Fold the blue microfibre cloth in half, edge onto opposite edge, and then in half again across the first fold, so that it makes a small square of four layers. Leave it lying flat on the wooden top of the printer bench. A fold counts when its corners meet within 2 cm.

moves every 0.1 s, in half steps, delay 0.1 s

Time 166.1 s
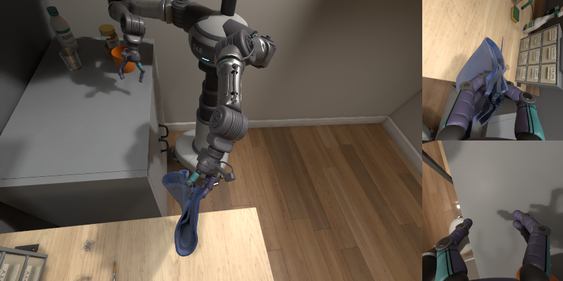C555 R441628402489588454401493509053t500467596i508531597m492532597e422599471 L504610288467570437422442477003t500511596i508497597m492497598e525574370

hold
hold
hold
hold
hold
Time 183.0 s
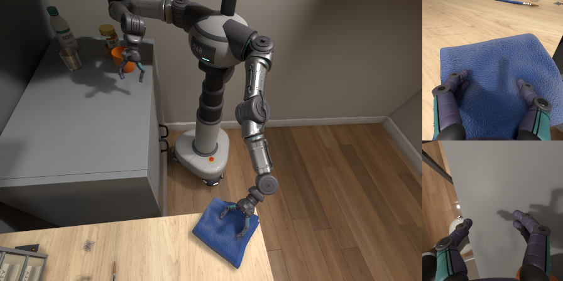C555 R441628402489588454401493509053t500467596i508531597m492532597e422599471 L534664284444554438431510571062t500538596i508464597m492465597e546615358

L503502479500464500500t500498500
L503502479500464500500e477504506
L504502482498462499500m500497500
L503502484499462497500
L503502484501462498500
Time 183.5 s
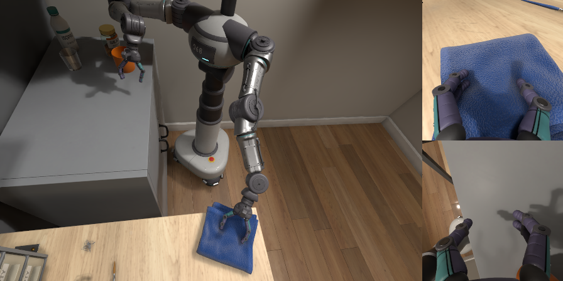C555 R441628402489588454401493509053t500467596i508531597m492532597e422600471 L535665278466554423412510546062t500537596i508464597m492465597e540615359

L503502484500462500500t500499500m500497500
L502504487501462498500
L501502489501464498500
L502500492500476500500
hold
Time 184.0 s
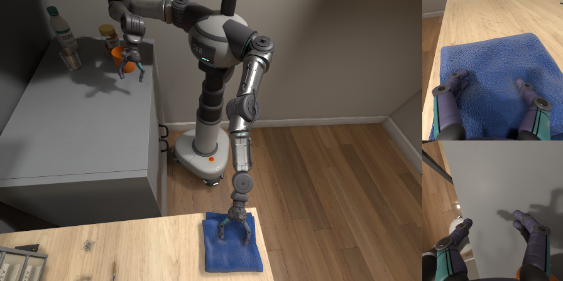C555 R441628402489588454401493509053t500467596i508531597m492532597e422600471 L536665275494555417402511515061t500536596i508464597m492464597e539615360

hold
hold
L502502501
L501494503
L501476503500500500500m500499500
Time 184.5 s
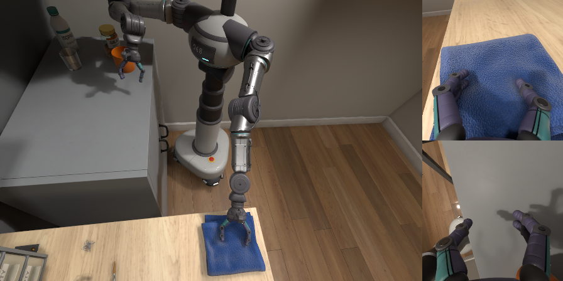C555 R441628402489588454401493509053t500467596i508531597m492532597e422600471 L536664274497555416401510511061t500536596i508464597m492463597e539615359

L496460507500502500500t500501501
L488448516500506500500t500501500
L473450527498510499500t500497500i500504500m500503500e433462527
L457462539498514499500t500493500i500507500m500506500
L447476545499518502500t500490500i500510500m500509500
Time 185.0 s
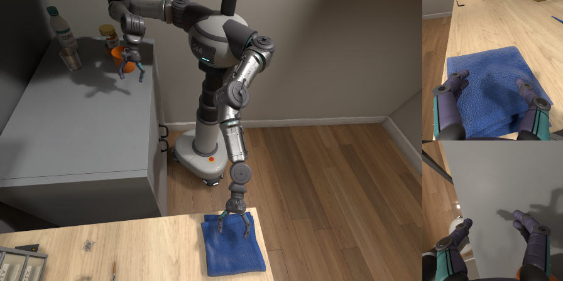C555 R441628402489588454401493509053t500467596i508531597m492532597e422599471 L532654279492554416402511516059t500535596i508466597m492464597e527606363

L448488543500518500500t500491500i500505500m500511500
L460498532500514500500i500505500m500505500
L481500515m500505500
Lt500501500i500506500m500504500
Lt500499500i500501500m500501500
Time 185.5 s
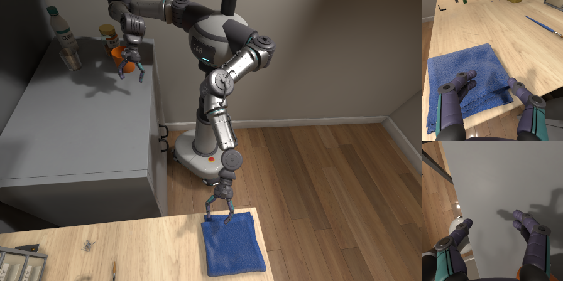C555 R441628402489588454401493509053t500467596i508531597m492532597e422599471 L522652287482554418404510527040t500525596i508475597m492474597e516603370

Lm500501500
L491508491502496496500t500496500i500503500m500503500
L477522480504488491500i500503500m500502500
L469530476505484489500t500492498i500507499m500507499
L471532481503484488500t500498500i500502500m500503500
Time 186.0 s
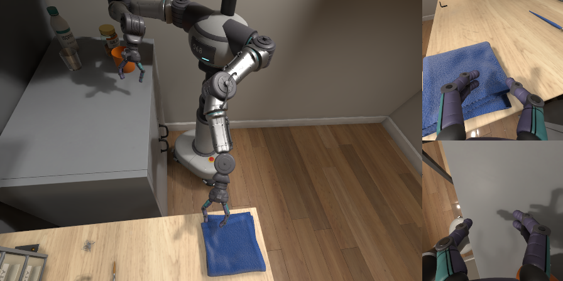C555 R441628402489588454401493509053t500467596i508531597m492532597e422599471 L518655284489557418403513522033t500522596i508478597m492478597e518604369

L477524484501486489500t500494499i500504499m500505499
L485516486t500502500i500499500m500499500
L494516490t500502500
L497522496500500500500i500498501
L500520500t500498500i500501500m500502500
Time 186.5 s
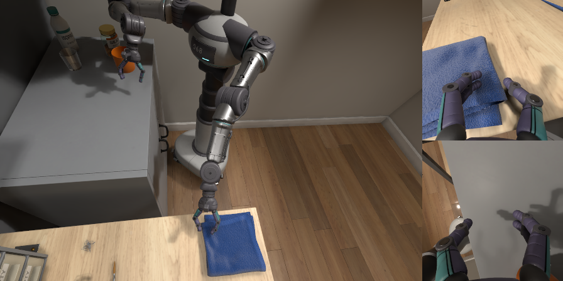C555 R441628402489588454401493509053t500467596i508531597m492532597e422599471 L514661280499558418403519514029t500520596i508480596m492480597e529609362

L504512500t500496500i500504500m500505500
L506504501t500496500i500505500
L506502501t500496500i500504500m500505500
L504500500t500496500i500504500m500505500
L505500498t500496500i500504500m500505500
